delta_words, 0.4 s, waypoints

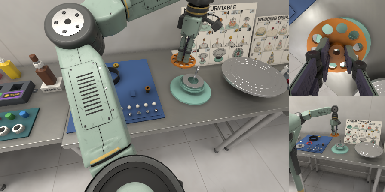R 159 299 461, -1 100 0, 46 1 89, 24. Base. Head -10 50. Camera 485, 0 77 64, 100 0 0

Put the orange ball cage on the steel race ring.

R right 64 down 4 near 10 ccw 12 close 5 B500500500 E500499
